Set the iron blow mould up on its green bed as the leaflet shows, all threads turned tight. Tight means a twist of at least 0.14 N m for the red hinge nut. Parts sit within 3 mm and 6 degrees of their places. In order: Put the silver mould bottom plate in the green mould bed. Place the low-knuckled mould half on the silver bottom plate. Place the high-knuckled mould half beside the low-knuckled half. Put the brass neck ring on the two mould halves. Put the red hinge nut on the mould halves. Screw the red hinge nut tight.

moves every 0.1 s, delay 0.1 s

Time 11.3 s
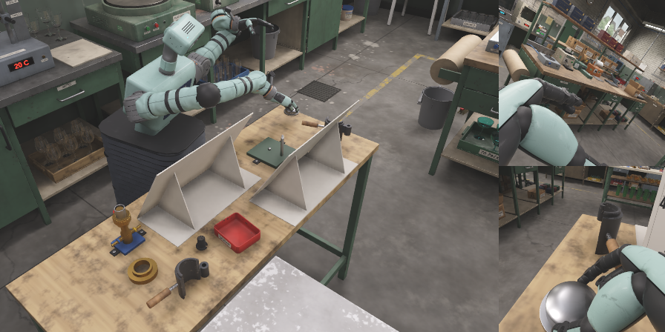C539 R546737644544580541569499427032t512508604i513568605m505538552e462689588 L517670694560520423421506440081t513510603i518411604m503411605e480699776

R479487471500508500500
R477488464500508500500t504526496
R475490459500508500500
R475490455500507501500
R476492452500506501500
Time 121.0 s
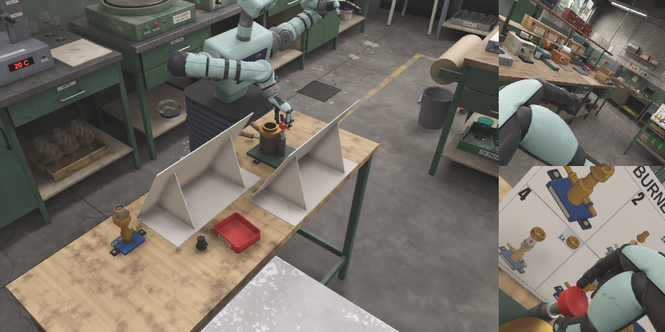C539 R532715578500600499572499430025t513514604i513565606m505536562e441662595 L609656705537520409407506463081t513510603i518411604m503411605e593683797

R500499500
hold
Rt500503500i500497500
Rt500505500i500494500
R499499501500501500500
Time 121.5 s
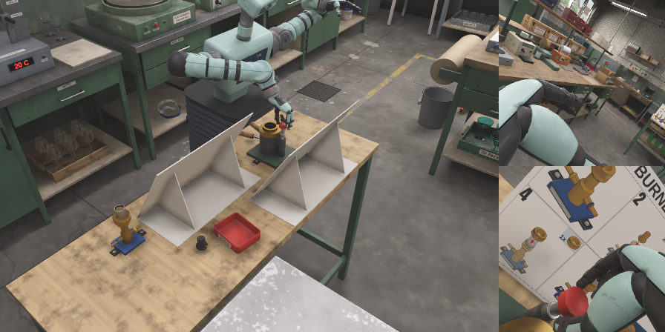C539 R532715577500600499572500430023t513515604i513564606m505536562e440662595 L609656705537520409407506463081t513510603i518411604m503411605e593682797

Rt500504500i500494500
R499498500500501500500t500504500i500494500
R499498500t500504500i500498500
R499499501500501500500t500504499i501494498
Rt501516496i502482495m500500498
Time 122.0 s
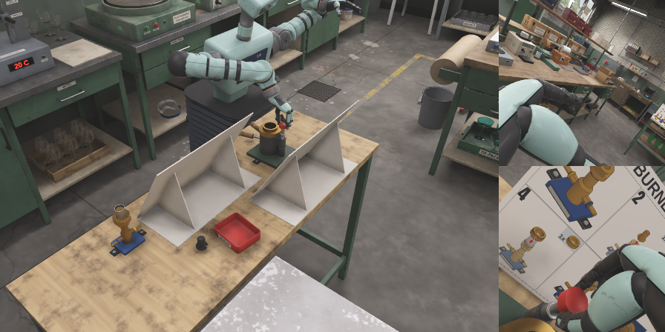C539 R532715577500600500571500429016t513519605i513559606m505536562e441662595 L609656705537520409407506463081t513510603i518411604m503411605e593682797

R499499500500504500500t502526491i504472489m500500497
R499498500500523500500t503529489i505470487
R499498501500543500500t503530488i505470486m500500497
R499499501500551500500e544477505
R499498500500554500500m500500497
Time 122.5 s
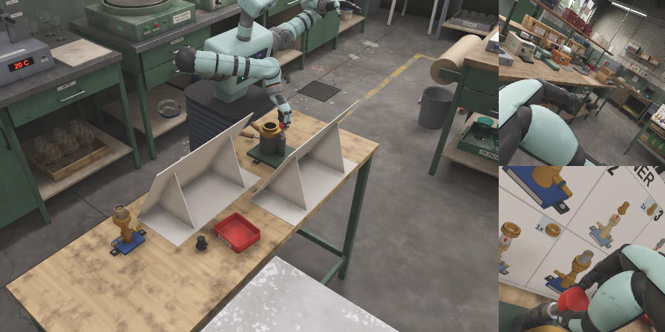C539 R532715577500600500533500406013t513521604i513556605m505536558e448659595 L609656705537520409407506463081t513510603i518411604m503411605e593682797

R498498500500555501500
R498499500500555501500
R498498500500555501500m500500498
R498498501500555501500
R498499501500555501500
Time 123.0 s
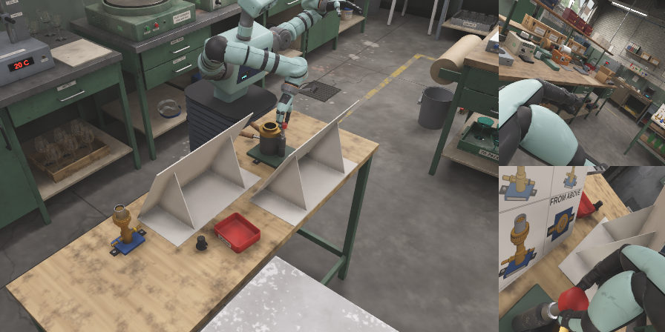C539 R532715577500600501442501419013t513521604i513556605m505536556e473651599 L609656705537520409407506463081t513510603i518411604m503411605e593682797

R498498501500554501500m500501498
R498498501500554501500
R498499501500554500500
R499499501500554500500
R499498501500554500500
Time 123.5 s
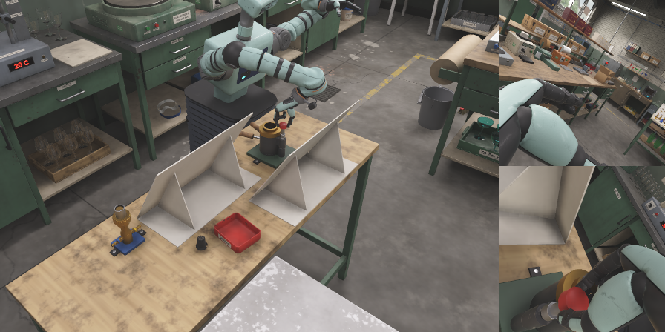C539 R532715577500600501403500523013t513521604i513557605m505537553e489656600 L609656705537520409407506463081t513510603i518411604m503411605e593682797

R499499501500553500500
R499499501500553500500
R499499501500554500500
R499499501500551500500e463529478
R499498501501532499500
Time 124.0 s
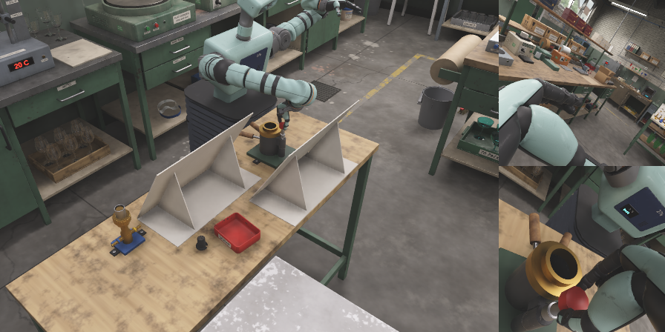C539 R532715577500600501470499596013t514521604i513557605m505537553e480668591 L609656705537520409407506463081t513510603i518411604m503411605e593682797

hold
hold
hold
Rt501522492i504476491
Rt500508498i501492498
R500498501499499500500t500499500i500501500
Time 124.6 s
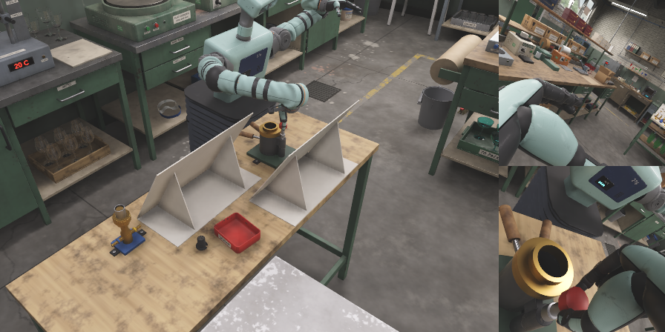C539 R531715577501600502489498599013t513521604i512557605m505537553e473673588 L609656705537520409407506463081t513510603i518411604m503411605e593682797

R500498500499495500500t500499500i500501500
R500498500499476500500t500498500i500501500
R500498501498456500500i500501500
R501498502498447500500t499495500i500504500m500500501
R501497502498444500500t500494500i501506499m500499505
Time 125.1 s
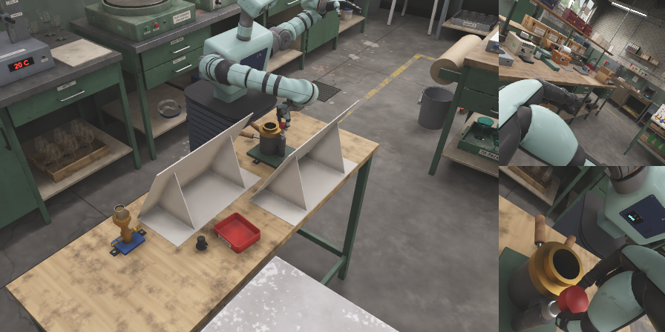C539 R532715577501600500446500584018t514518604i512561606m505537553e482669592 L609656705537520409407506463081t513510603i518411604m503411605e593682797

R499497501499444500500t500496500m500499506
R497498501499444501500i500502500m500499506
R497498500499444501500t499500500i500499500m500500505
R498498500500445501500
R499499500500445500500i500499500
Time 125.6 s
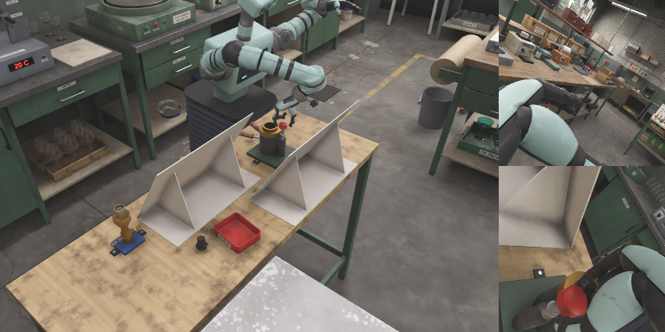C539 R532715577500600500400500493024t513514604i513565605m505536561e488656601 L609656705537520409407506463081t513510603i518411604m503411605e593682797

R499499500499445500500
R498498500499446500500
R498498500500446500500
R499498501500446500500
R499499501500446500500
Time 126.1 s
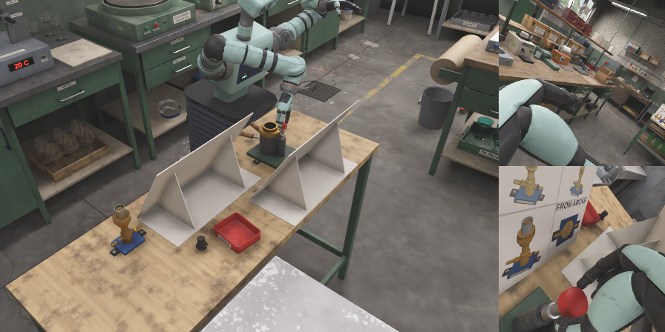C539 R532715577500600499458499409024t512514604i513565605m505536562e472650599 L609656705537519409407506463081t513510603i518411604m503411605e593682797

R498499500501446500500
R498499499501446500500
R498499500501446500500
R498498500501450499500
R499498499500470498500
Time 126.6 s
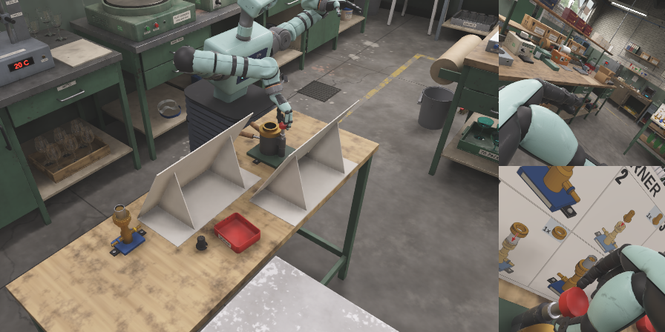C539 R532715578499600499558500419024t512514604i513565605m505536562e446658595 L609656705537520409407506463081t513510603i518411604m503411605e593682797

R499498499500491499500
R499499500501499500500m500500501
hold
hold
Rt500502500i500498500
R499499500500501500500t500505500i500495500
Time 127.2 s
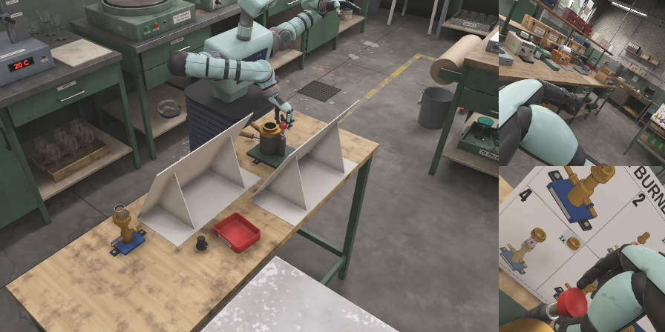C539 R532715577500600499572499430024t512514604i513565605m505536563e440662595 L609656705537520409407506463081t513510603i518411604m503411605e593682797

hold
R499498501500501500500t500504500i500495500
R499498501t500504500i500495500
R499498500500501500500t500499500i500495500
Rt501500500i500499500
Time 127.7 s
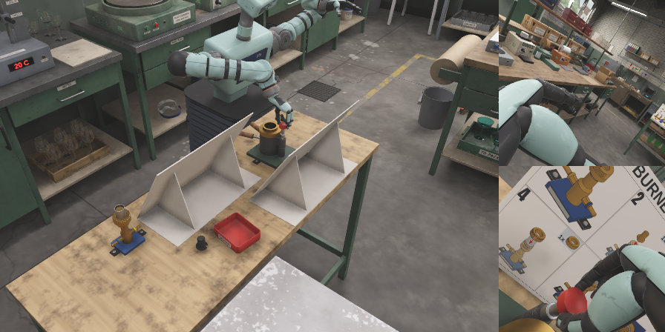C539 R532715577500600499571499429017t512518604i513559605m505536563e441662595 L609656705537520409407506463081t513510603i518411604m503411605e593682797

R499499501500505500500t501512497i501489497m500500498
R499499501500523500500t502524493i503479492m500500497
R499499500500542500500t503530489i505472488
R499499500500551500500m500500497
R499498500500554500500t503530489i505472488m500500497e551479508
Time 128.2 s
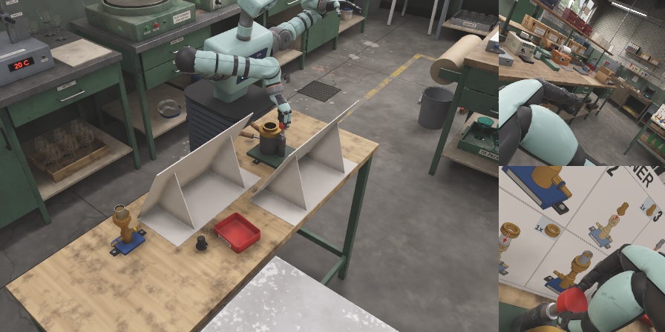C539 R532715577500600500542500409014t513520604i512556605m505536560e448659595 L609656705537520409407506463081t513510603i518411604m503411605e593682797

R499498500500555501500
R498498500500556501500m500500497
R498499500499556501500
R499499500499555501500
R498498500500554501500t505530488m500500498
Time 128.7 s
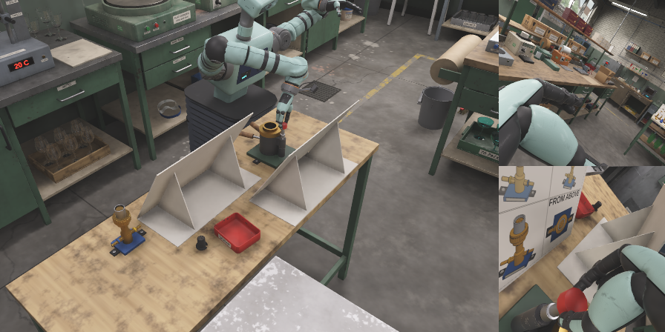C539 R532715577499600500433500426013t511520604i514556605m505536556e474651599 L609656705537520409407506463081t513510603i518411604m503411605e593682797

R498499501500554500500
R498499501500554500500
R498499501500554500500m500501499
R499499501500554500500
R499499501500554500500
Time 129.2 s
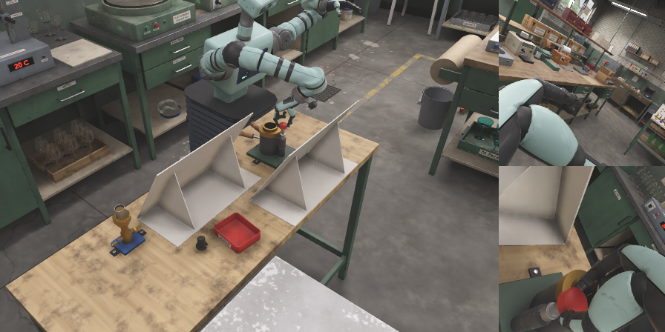C539 R532715577500600501403500522013t512521604i514557605m505537554e489656601 L609656705537520409407506463081t513510603i518411604m503411605e593682797

R499499501500554500500
R499499501500554500500
R499499501501554500500e469532475
R499499501501551499500
R499498501500532499500
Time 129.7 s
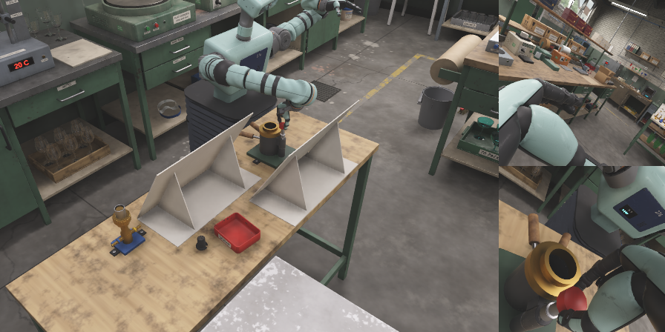C539 R532715577500600501470499595013t513521604i514557605m505537553e481669591 L609656705537520409407506463081t513510603i518411604m503411605e593682797

R499498501
hold
Rt505529489m500501499
Rt504522493i502478492m500500499
Rt501508498i500492498m500499500
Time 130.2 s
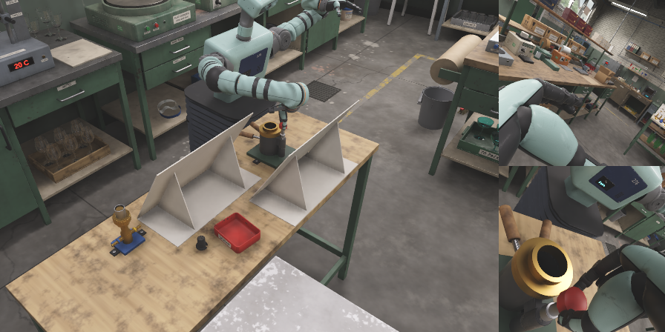C539 R532715577501600501488499599014t513521604i514557605m505538553e473674588 L609656705537520409407506463081t513510603i518411604m503411605e593682797

Rt499500500i500501500m500499501
R499499501500499500500t499499500i500501500
R499499501500495500500t500498500i501501500
R500499501499476500500t500498500i500502500
R500499501499457500500t500494500i500505500m500500501
R501498501499448500500i499507500m500500505
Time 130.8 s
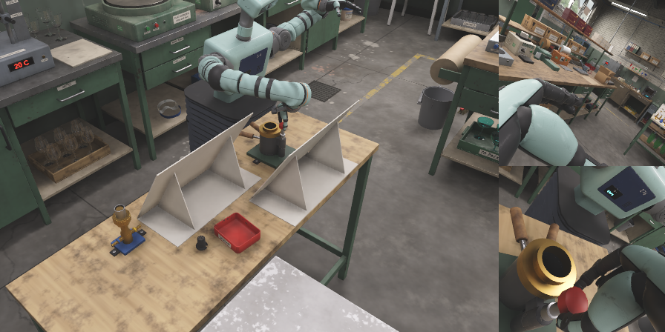C539 R531715577501600501479499598017t512519604i514560606m505537554e477672589 L609656705537520409407506463081t513510603i518411604m503411605e593682797

R501498502498445500500t500496500i499504500m500499506
R499498502499445500500i499501500m500500505
R497498501499445500500t501500500m500500504
R497498500499444500500
R498499500499445501500t500501500m500500502
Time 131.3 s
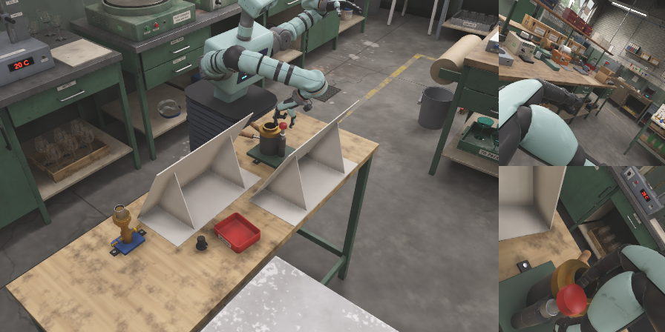C539 R532715578501600500403501525025t512513604i513565606m505536560e488658599 L609656705537520409407506463081t513510603i518411604m503411605e593682797

R499499500499446500500
R499498500500446500500
R498498500500445500500
R498498500500446499500
R499498501500447499500
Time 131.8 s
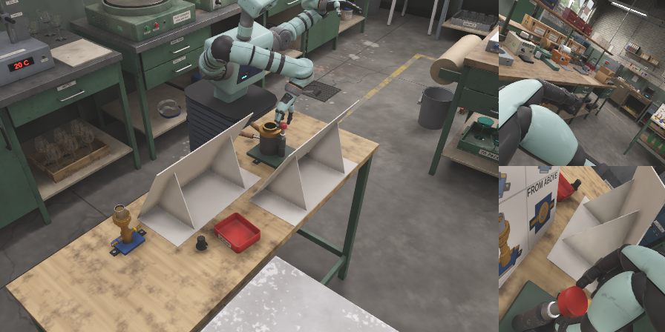C539 R532715577500600500432500427024t513514604i513565606m505536562e476651600 L609656705537520409407506463081t513510603i518411604m503411605e593682797

R499499501500446500500
R499499500500446500500
R498499499501446499500
R498499500501446499500
R498498500500450499500
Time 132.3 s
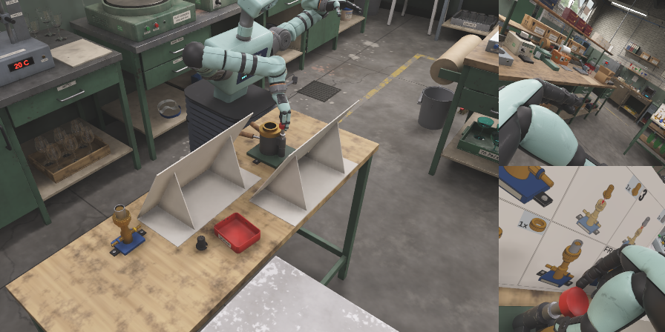C539 R532715578499600500531500405024t512514604i513565606m505536562e451656595 L609656705537520409407506463081t513510603i518411604m503411605e593682797

R498498499500470499500
R499499498501490499500
hold
hold
Rt500503500i499497500
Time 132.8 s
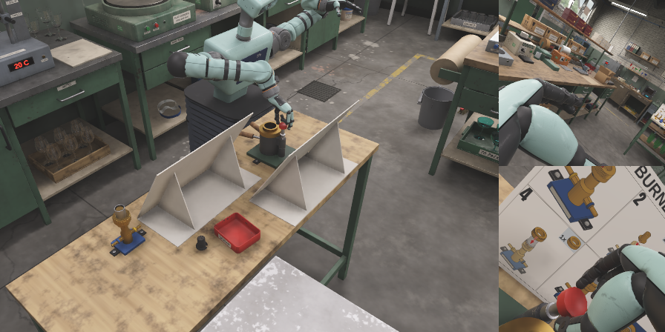C539 R532715577500600499572500431024t512514604i513565606m505536562e441663595 L609656705537520409407506463081t513510603i518411604m503411605e593682797

R498498501500501500500t500505500i499495500
R498499501500502500500i500494500
Rt500504500i500493500
Rt500504500i500493500
R499498500500501500500t500501500i500499499
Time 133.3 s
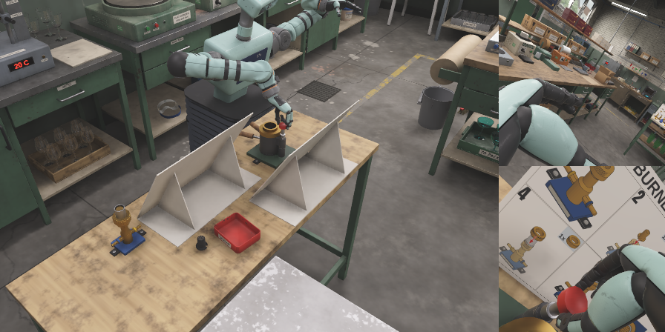C539 R532715577500600500571500429017t513519604i513559606m505536562e441663595 L609656705537520409407506463081t513510603i518411604m503411605e593682797

Rt501510498i502488497m500500499
R499499501500504500500t502522493i504477491m500500497
R499499501500523500500t503530488i505469486
R499498501500542500500i505471487m500500497
R499498501500552501500i504470487m500500497
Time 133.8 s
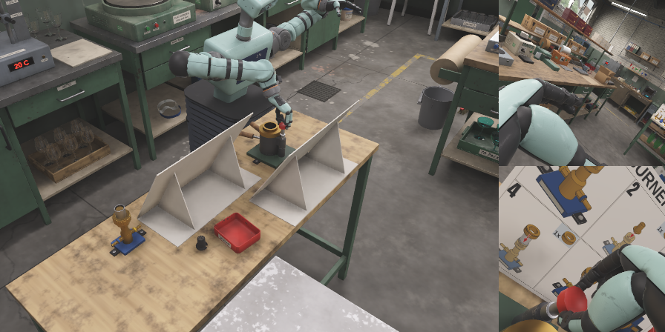C539 R532715577500600500564500423014t513520604i513557605m505537560e444661594 L609656705537520409407506463081t513510603i518411604m503411605e593682797

R499498501500555501500t504529489e551478508
R499498501499555501500m500500497
R499498501499555501500
R499498501500556501500
R498498501500556500500m500500498
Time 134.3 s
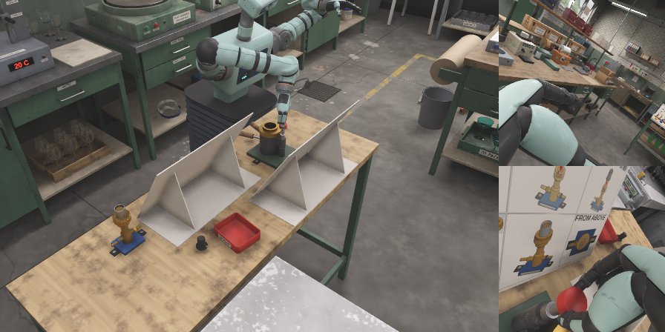C539 R532715577500600501461500408013t511521604i514556605m506537556e468652598 L609656705537520409407506463081t513510603i518411604m503411605e593682797

R498498501499555501500
R499499501500555501500
R499498501500555500500t506529488m500501499
R499498501500555500500
R499499501500554501500
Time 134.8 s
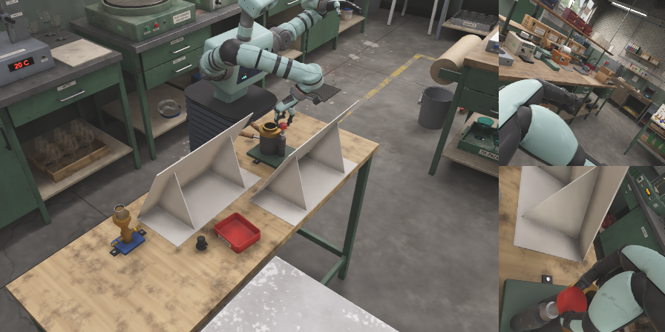C539 R532715577500600501400500491013t511521604i514556605m506537554e487655601 L609656705537520409407506463081t513510603i518411604m503411605e593682797

R499499501500554501500
R499499501500554500500
R499499501500554500500e480529477
R499499501500554500500
R498499501500551500500
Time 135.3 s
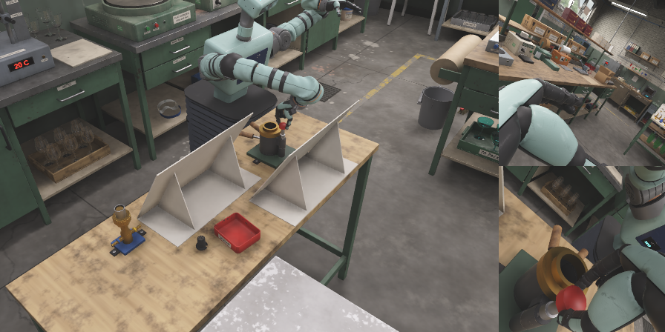C539 R532715578500600501443499582014t513521604i514557606m506538553e484667593 L609656705537520409407506463081t513510603i518411604m503411605e593683797

R498498501500532500500
R499498501
R500498501500501499500t506529488
hold
hold
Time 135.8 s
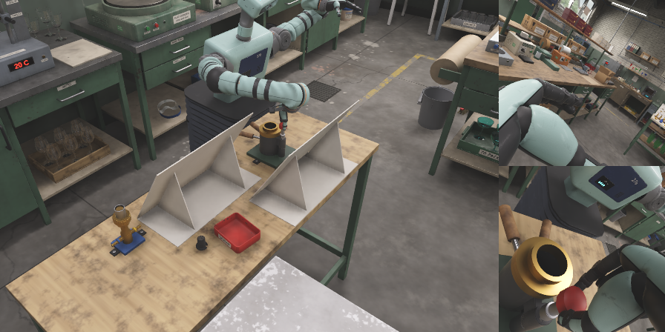C539 R532715578500600501488499599014t513521604i514557606m506538553e474674588 L609656705537520409407506463081t513510603i518411604m503411605e593682797

hold
Rt502515496i501484495
Rt499500500i500499500
R498498501500499500500t500499500i500501500
R499498501500495500500t500499500i500501500
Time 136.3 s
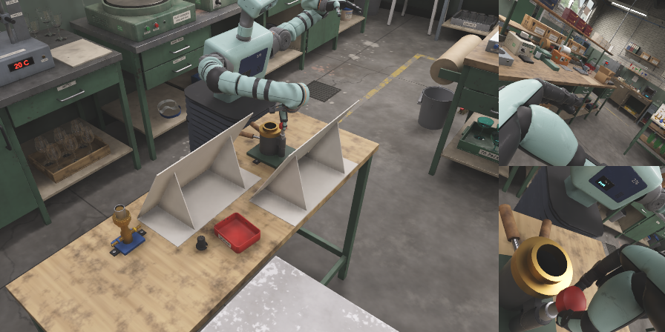C539 R532715578500600501488499599016t513519604i514558606m506538553e474674588 L609656705537520409407506463081t513510603i518411604m503411605e593682797

R499499501499477500500t501499500i501501500
R499499501499457500500t500498500i500502500
R500498502499447500500t500494500i500506500m500499503
R500498502498445500500t499495500i499507499m500500505
R498498501499445500500t499497500i499504499m500500505
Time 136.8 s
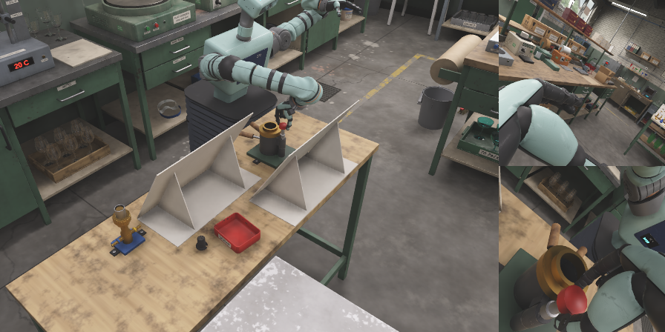C539 R532715577501600501429500571022t514515604i514563606m506537555e485666594 L609656705537520409407506463081t513510603i518411604m503411605e593682797

R497498501499445500500i499501499m500500505
R498498500499444500500i499499500m500500504
R498498500500445501500m500499503
R499499501500446501500m500500502
R499499500500445500500
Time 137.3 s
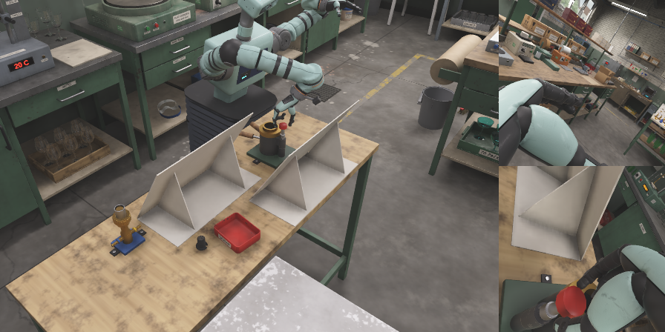C539 R532715578500600500404500472025t513513604i513565605m506537561e486655601 L609656705537520409407506463081t513510603i518411604m503411605e593682797

R498498500500446499500
R498498500500446499500
R499498500500446499500e459505489
R499499500500446499500
R498499500500446500500
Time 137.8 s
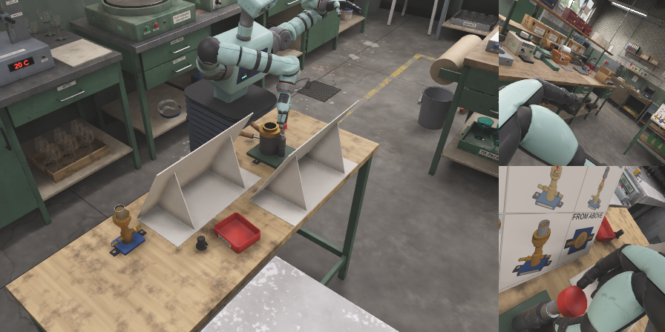C539 R532715578500600500478500402025t513513604i512565605m506537562e467652598 L609656705537519409407506463081t513510603i518411604m503411605e593682797

R498499500501446500500
R498499500501446499500
R498499500501450499500
R498499499501470499500
R499498499501491499500
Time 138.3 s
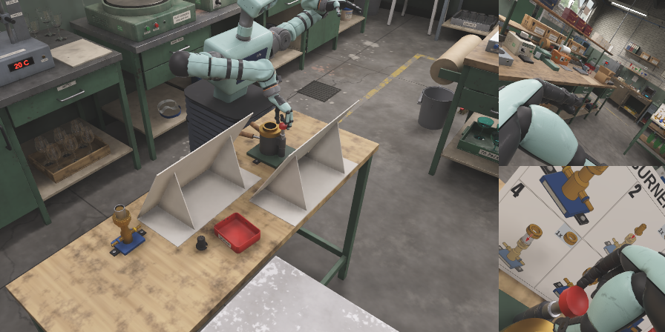C539 R532715578499600499569500427025t513514604i512565605m506537562e442662594 L609656705537520409407506463081t513510603i518411604m503411605e593682797

R500498500
hold
Rt500503500i500497500
Rt500505500i500495500
Ri500495500
